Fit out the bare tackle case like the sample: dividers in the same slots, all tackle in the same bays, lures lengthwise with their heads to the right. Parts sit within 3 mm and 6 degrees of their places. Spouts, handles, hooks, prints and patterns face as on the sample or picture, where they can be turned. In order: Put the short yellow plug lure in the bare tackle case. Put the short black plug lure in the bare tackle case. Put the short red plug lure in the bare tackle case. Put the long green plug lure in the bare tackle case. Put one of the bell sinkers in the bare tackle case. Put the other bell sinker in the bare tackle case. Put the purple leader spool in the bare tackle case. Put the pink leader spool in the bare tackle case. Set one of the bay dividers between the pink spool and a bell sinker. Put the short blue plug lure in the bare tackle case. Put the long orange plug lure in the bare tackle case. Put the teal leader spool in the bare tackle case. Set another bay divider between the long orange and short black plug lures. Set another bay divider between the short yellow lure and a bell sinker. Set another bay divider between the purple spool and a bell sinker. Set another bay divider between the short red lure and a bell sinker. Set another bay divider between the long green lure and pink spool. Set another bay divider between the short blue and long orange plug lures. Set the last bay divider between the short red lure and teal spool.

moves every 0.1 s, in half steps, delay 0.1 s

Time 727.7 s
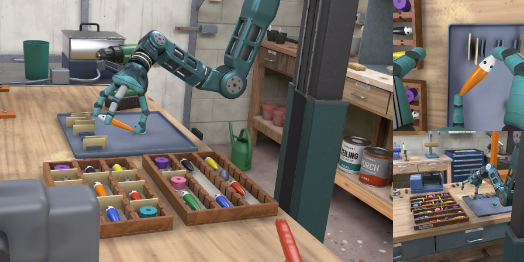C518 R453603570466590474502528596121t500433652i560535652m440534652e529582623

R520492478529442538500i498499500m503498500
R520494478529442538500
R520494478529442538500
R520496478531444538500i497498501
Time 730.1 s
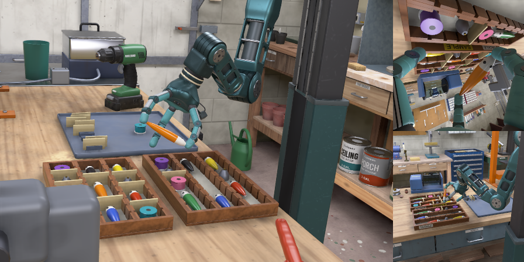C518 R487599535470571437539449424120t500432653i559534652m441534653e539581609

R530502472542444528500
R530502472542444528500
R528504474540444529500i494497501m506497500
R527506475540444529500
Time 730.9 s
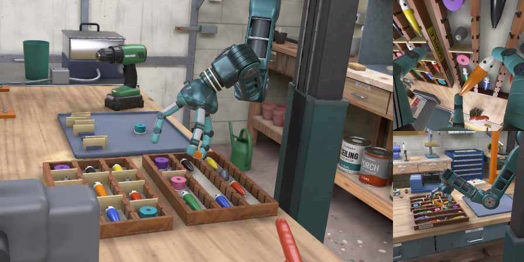C518 R500602524475592468596518477119t500432653i559534652m441534652e544578597

R523516480535446523500
R521520483532454518500
R516526490524466511500
R509526492514478508500
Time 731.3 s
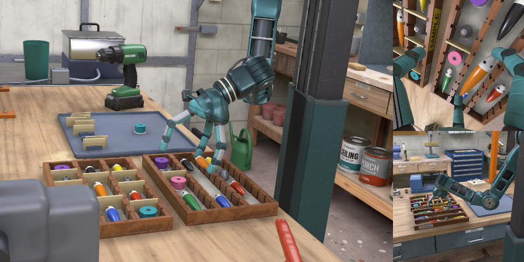C518 R505605520469594483591535523119t500432653i559534652m441534652e547577596

R505518497506488505500
Rm506496501
hold
hold
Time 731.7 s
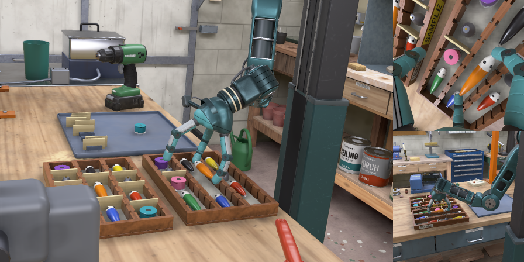C518 R506609519466593487586536535119t500432653i559534652m441534652e547578597

R499508502
R499516502500502497500i493496502
R500524503
R500526500m507496502
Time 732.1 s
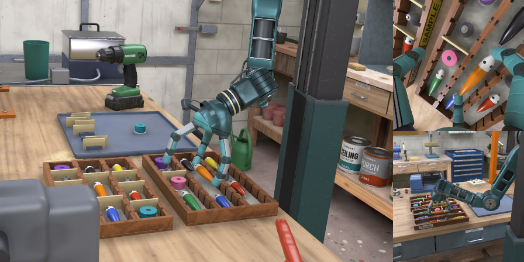C518 R506611519467594487587535534119t500432653i559534653m441534652e547578597

R500524500i492496501
R500516500t500497500i496498501m504498502
R502510501t500495500i498499501m501499502
Ri499499501
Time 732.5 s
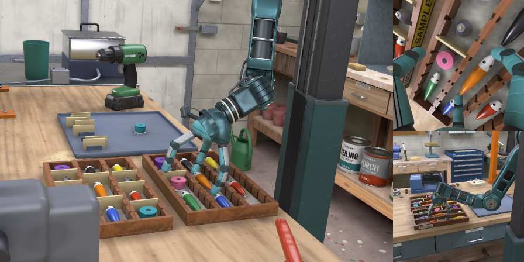C518 R506616519467594487587535534121t500431653i559534653m440534653e547578598

R500500500i499500501m501500501
Ri501500500m501500500
hold
Ri501501499m500500499
Ri501501499m499501499
Ri502501499
R500496500m498501499
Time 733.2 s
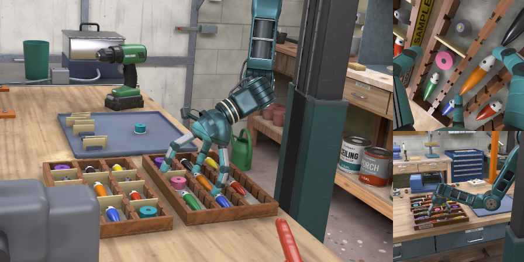C518 R506616519467594487587535534125t500427653i561535653m439535653e547578598

R500476500i502501500
R499456502
R496454512
R488462528502504501500t500504500i498499500m502499500
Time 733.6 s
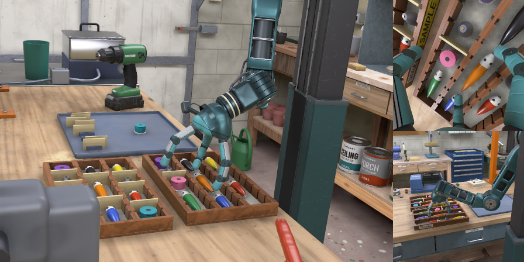C518 R506611519467594486587535534128t500427653i563536653m438536653e547578597

R474474559502508501500t500509500i493496500m507496500
R460486586500510500500t500512500i490494500m510494500
R450494606500510500500t500509500i490494500m510494500
R447498616502512501500t500506500i490494500m510494500
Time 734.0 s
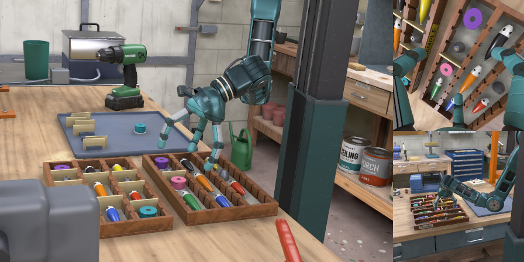C518 R502606528467593488588536531118t500434653i559534653m442534652e546581604

R446500620500514503500t500503500i490494500m511494500
R447502616500514503500t500504500i490494500m511494500
R447502616502514501500t500506500i490494500m510494500
R445500617502512501500t500508500i490494500m510494500
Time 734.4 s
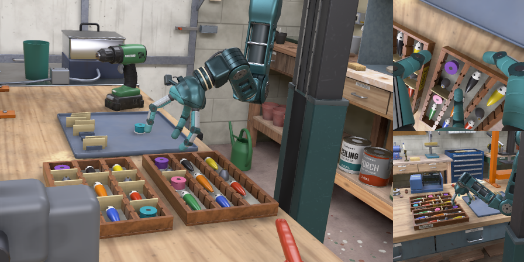C518 R488605557465593491591536521091t500442653i545526653m456525652e547584622

R444500619500512503500t500509500i490494500m510494500
R445500617500514503500t500510500i491495500m504497500
R447500619500514503500t500512500i495497500m504497500
R447500616500514503500t500512500i497498500m503498500
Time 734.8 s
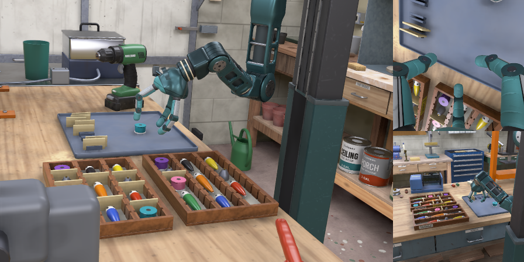C518 R476605583464593494592537513067t500453653i534519653m467519653e553585634

R450502608500512503500t500503499i494496498m507496498
R454504596502510504500t500511497i483490494m518490494
R466510575502508504500t500502500i498499500m502499500
R477516548502506501500t500510498i493496498m507496498
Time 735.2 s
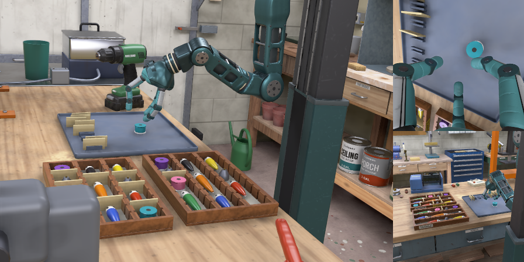C518 R465606607462592497592538504047t500463652i525515651m475515651e559585635

R489512524t500498501i509505503m491505503
Rt500498501
hold
hold
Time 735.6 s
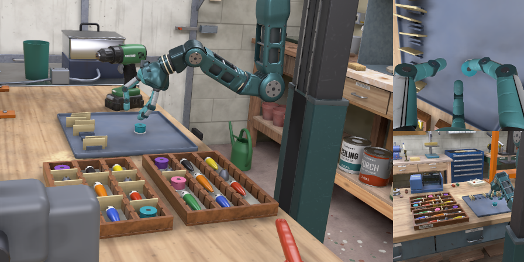C518 R462608614461592499592539502043t500468651i525514651m475514651e560585634

hold
hold
hold
R501514498500502500500
R500526497
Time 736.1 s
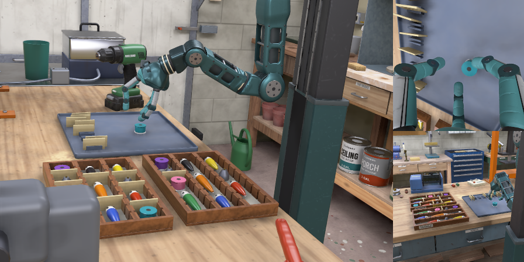C518 R462608614461592499592539502052t500465652i530517653m470517652e560585634

R500532500
R500530500500500503500t500503500i497499500m502499500
R500524500t500505500i496497500m504498500
R500514500500500500500
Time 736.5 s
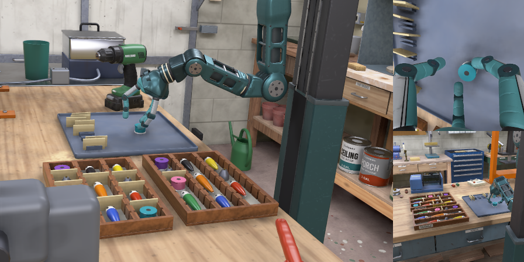C518 R462615613460592499592540502050t500467652i529517653m471517652e562584635

R500506500t500505500i495497500m504498500
R500502500t500501500i499499500m501499500
Rt500504499i495497498m505497499
Rt500506498i491495497m509495497
